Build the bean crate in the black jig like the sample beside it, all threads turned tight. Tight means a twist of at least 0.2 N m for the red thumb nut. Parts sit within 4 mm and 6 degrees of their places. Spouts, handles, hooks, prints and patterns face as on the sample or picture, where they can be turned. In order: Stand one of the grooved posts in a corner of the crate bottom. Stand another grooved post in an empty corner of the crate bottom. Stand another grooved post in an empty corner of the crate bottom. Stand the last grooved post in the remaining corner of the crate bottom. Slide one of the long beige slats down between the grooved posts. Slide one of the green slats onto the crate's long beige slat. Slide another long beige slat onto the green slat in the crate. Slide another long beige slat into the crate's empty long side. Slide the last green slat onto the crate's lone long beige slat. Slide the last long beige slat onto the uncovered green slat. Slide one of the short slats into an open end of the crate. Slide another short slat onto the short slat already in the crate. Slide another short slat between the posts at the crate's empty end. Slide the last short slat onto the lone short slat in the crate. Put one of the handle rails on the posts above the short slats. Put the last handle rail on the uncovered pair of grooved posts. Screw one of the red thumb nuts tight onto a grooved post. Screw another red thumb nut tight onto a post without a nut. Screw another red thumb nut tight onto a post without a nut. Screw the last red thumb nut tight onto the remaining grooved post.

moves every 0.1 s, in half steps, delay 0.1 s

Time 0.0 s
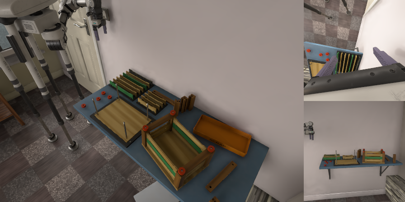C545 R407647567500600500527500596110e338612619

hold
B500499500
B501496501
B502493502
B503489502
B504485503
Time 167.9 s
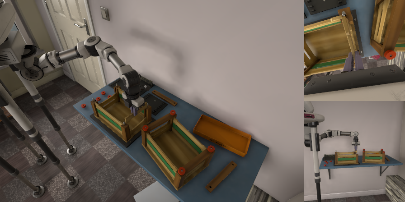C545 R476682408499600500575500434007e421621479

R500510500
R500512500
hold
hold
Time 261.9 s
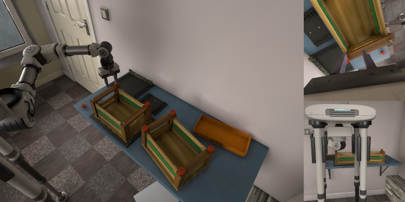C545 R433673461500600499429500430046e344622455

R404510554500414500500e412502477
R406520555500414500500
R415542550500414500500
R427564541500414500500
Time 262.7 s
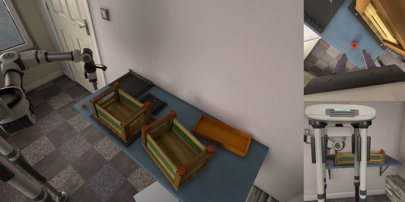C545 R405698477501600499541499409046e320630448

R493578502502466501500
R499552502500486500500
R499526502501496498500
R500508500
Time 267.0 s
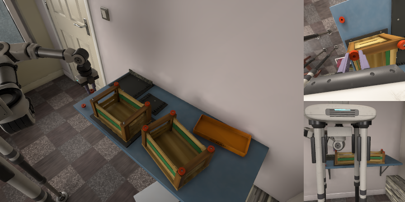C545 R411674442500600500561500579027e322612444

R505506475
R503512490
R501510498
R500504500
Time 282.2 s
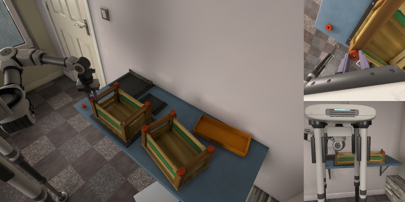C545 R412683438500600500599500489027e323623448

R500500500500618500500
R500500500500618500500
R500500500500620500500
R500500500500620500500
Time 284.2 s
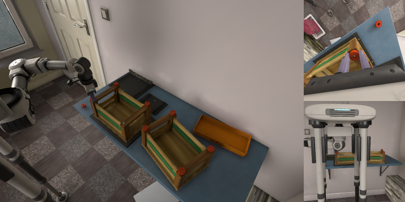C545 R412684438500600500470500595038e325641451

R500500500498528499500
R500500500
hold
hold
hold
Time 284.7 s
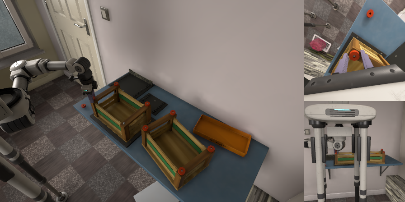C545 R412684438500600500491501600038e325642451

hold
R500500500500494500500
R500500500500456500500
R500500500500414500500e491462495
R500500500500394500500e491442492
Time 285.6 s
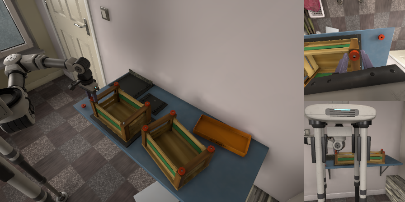C545 R412684438500600501407500536038e323630450

R500500500500396500500
R500500500500434500500
R500500500500480500500
R500500500498532499500
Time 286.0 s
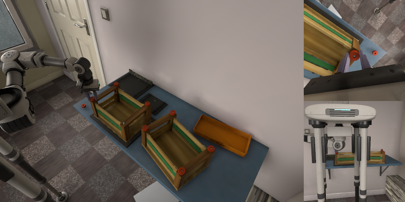C545 R412684438500600501401500489029e323627449

R500500500500572500500
R500500500500590500500
R500500500500594500500
R500500500500594500500
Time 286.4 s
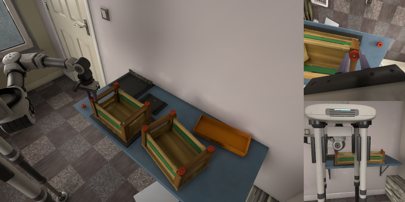C545 R412684438500600500410500544027e323631450

R500500500500588500500
R500500500500558500500
R500500500500480500500
hold
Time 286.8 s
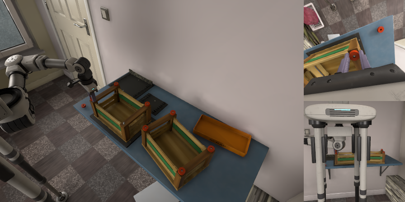C545 R412684438500600500427500569028e323633450

hold
hold
hold
R500500500500518500500
R500500500500532500500
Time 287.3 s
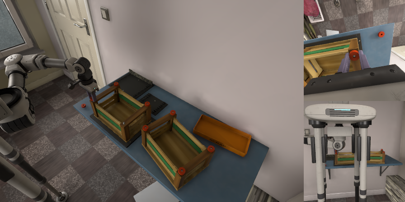C545 R412684438500600500422500563027e323633450

R500500500500528500500
hold
hold
R500500500500504500513
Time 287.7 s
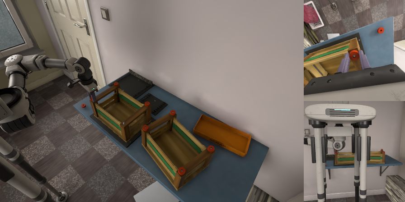C545 R412684438500600500432500573028e323633450

hold
hold
hold
hold
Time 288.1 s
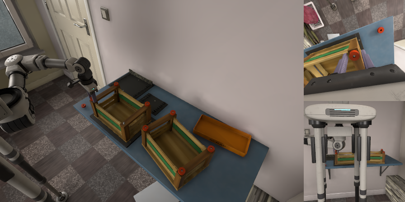C545 R412684438500600500433500574041e323633450

hold
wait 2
R500484500
R499468502500498500505
R491456508500494500500
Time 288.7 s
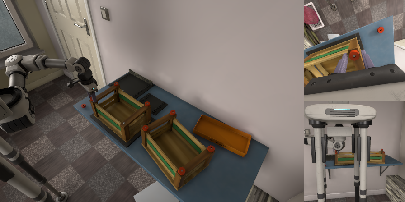C545 R412682438500600500433500574041e323632450

R477454515500484500500
R456472531500462500500
R436498546500442500500
R424522554500430500500
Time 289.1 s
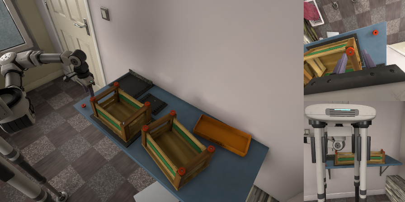C545 R406675442500600500420500560046e314629445

R423538556500424500500
R431552552499422502500
R439566546499422502500
R450580536500424500500
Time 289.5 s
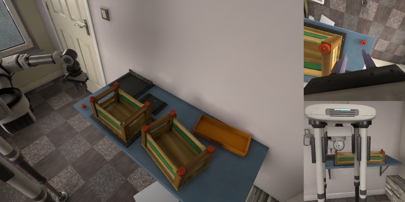C545 R390683453500600500400500509046e301633436

R460588527500424500500
R475592518500428500500
R485588511502436501500
R493568505502460501500
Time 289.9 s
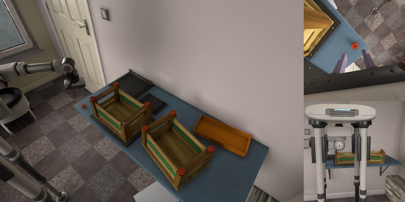C545 R383702459500600499410500457046e297641433

R499546502500482500500
R500522500500494500500
hold
R500500500
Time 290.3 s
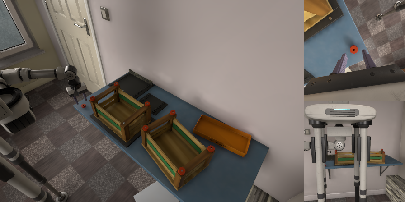C545 R383710459500600500417500444046e297643433

hold
R500502500
R500510500
R503524500
R503538500
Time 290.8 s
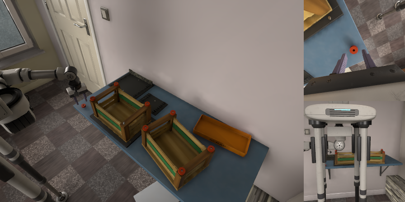C545 R383713459500600500417500445046e297645433

R502546501e500530500
R500540500
R500528500
hold
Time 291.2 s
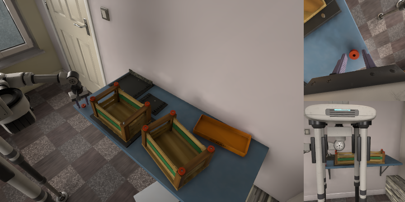C545 R383721459500600500417500445046e298649433

R500504500
hold
R500500500500500500460
R500500500500500500460
R500500500500500500460
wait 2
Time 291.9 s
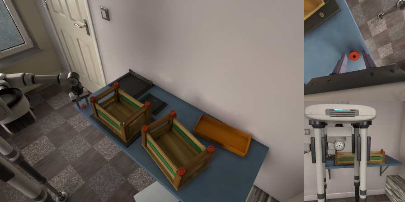C545 R383721459500600500417500445041e298650433

R500500500500500500466
hold
hold
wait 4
R500484500
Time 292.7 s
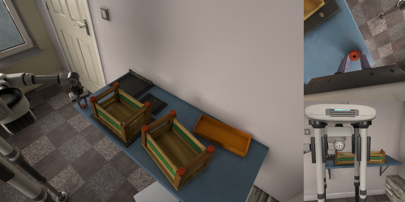C545 R383721459500600500417500445029e298650433

R500466500
R501436498500496500500
R505412497500488500500
R513398490500468500500
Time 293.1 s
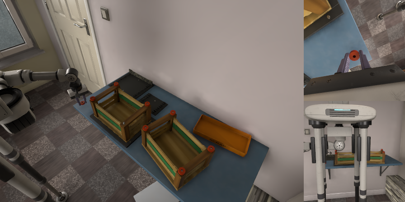C545 R383709459500600500419500441029e297643433

R521394484500446500500
R530396476500428500500
R538402469498420499500
R550412458498416499500e536444522
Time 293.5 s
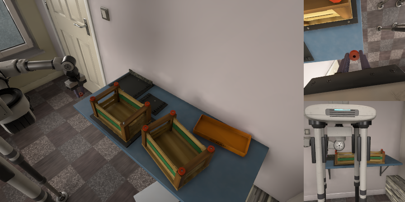C545 R389687454500600500454500411029e301631436

R559422450500416500500
R570436443500416500500
R576450438498414499500
R580464434498414499500
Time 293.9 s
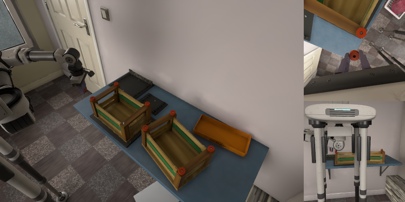C545 R403673443500600501514501401029e313617441

R583474431498414499500e587460533
R585484430498414499500e598496544
R587492429498414499500e608502542
R587498429500414500500e613500536
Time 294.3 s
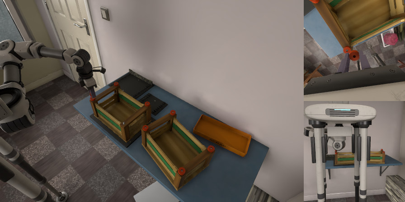C545 R421669428500600500569500427029e333612449

R585502428500414500500e616502528
R587504429498414499500e620500518
R585506430498414499500e619508512
R585506430500416500500e621500501
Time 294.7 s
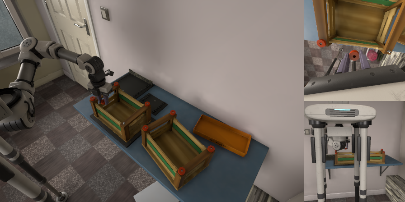C545 R439670413500600500598500480029e359612453

R584508429500416500500e622508494
R584510429500424500500e616502484
R581514432498438499500e606494475
R566514445500460497500e581490473
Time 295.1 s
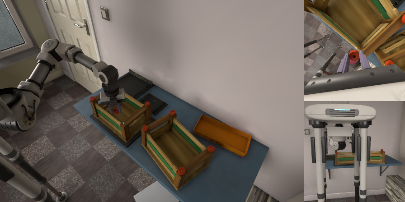C545 R457672399499600500594501533029e383612450

R546516463501480498500
R525516479
R512514492
R504510498
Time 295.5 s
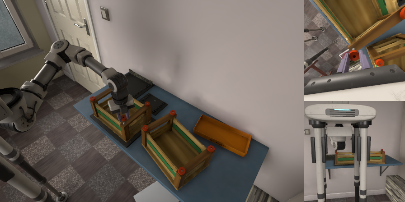C545 R464676393500600501591500541029e392611447

hold
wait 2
R497502500
R494506501
R493508502
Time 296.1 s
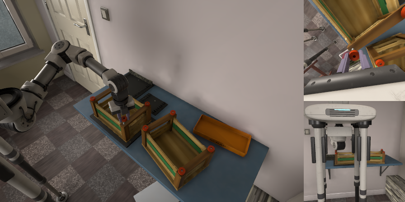C545 R463676393500600500591500541029e392612447

R493508502
R494510501
R497512500
R500512500
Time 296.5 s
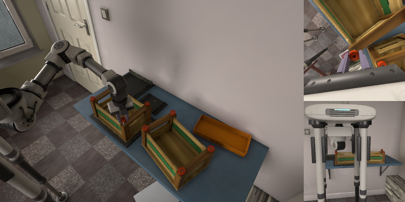C545 R462678393500600500591500541029e391613448

R500512500
R500512500
R500512500
R500512500
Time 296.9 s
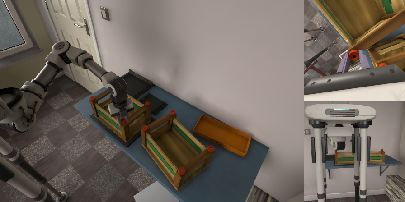C545 R462681394500600500591500541029e391613448

R500516500
R500512500500516500500
R500506500500556500500
R499502502500592500500
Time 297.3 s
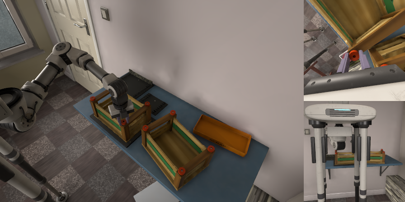C545 R462683394500600500594500533029e392616449

R499500502500606500500
R499500502500608500500e504534508
R500500500500610500500
R500500500500610500500
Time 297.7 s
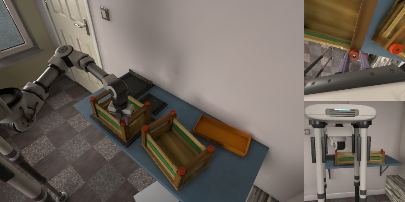C545 R462683394500600500591500459029e393622450

R500500500500610500500
R500500500500608500500
R500500500500608500500
R500500500500610500500
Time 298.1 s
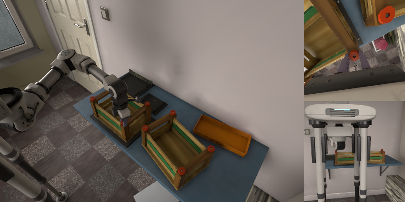C545 R462683394500600500535500406029e393626451

R500500500500610500500e502526504
R500500500500610500500
R500502500500608500500
R500502500500608500500
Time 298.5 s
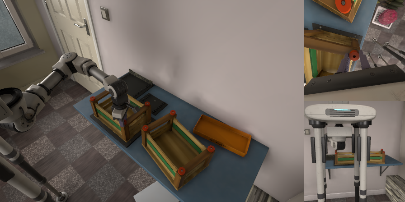C545 R462683394500600500458500409029e394631451

R498502499500610500500
R498502499500610500500
R498502499500610500500
R498502499498610499500
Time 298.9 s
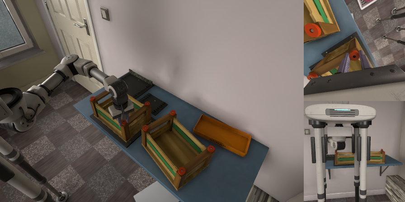C545 R462683394500600500406500466029e395634452

R498502499498610499500e503522500
R498502499500610500500
R498502499500610500500
R498502499500608500500
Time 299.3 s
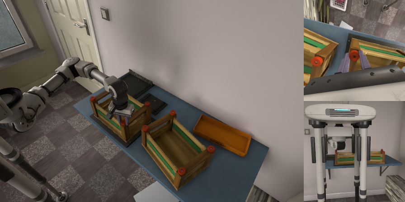C545 R462683394500600500410500543029e395638452

R498502499500608500500e496494502
R498502499500610500500e497482500
R498502499500610500500
R498502499500610500500
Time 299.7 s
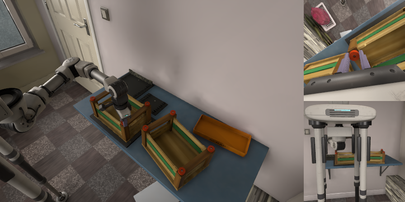C545 R463683394500600500467500595029e395636452

R498502499500610500500
R497502500500594500500
R497502500500552500500
hold
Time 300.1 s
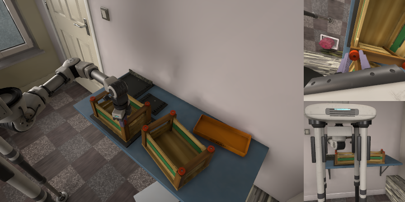C545 R463683394500600500536500593029e395638452

R497502500500502500500
hold
hold
R500500500
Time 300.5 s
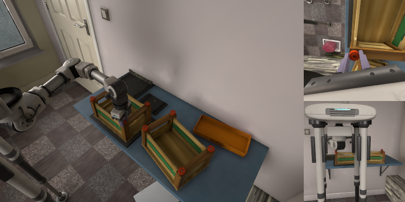C545 R463683394500600500539500592029e395638452

hold
hold
hold
R500500500500500500510
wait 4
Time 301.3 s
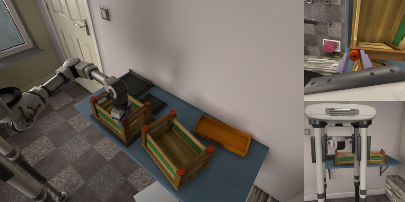C545 R463683394500600500539500592039e395638452

hold
R500500500500490500500
R497498500500448500500
R497498500500406500500
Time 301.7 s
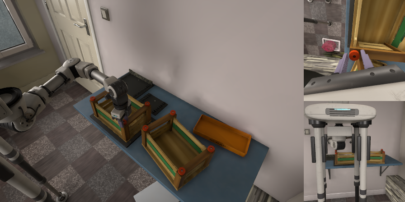C545 R462683394500600500525500597039e395637452

R498498499500386500500
R500498500499382502500
R500500500499382502500
R500500500500382500500
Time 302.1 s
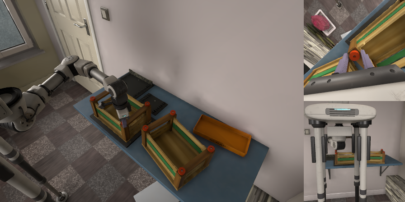C545 R462683394500600500445500583039e394634452

R500500500500382500500e497490500
R500500500500382500500
R500500500500382500500
R500500500500384500500
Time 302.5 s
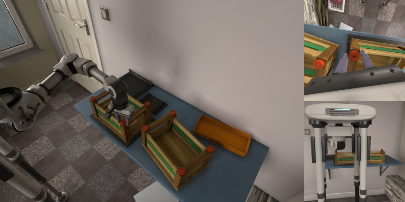C545 R462683394500600500401500513039e394630451

R500500500500384500500
R500500500500382500500
R502498501500382500500
R502500501498382499500
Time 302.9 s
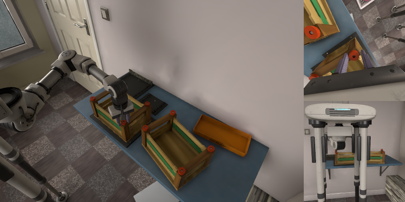C545 R462683393500600500425500434039e393625451

R499500502500382500500
R498500499500382500500
R500498500500382500500e495476496
R500500500500382500500
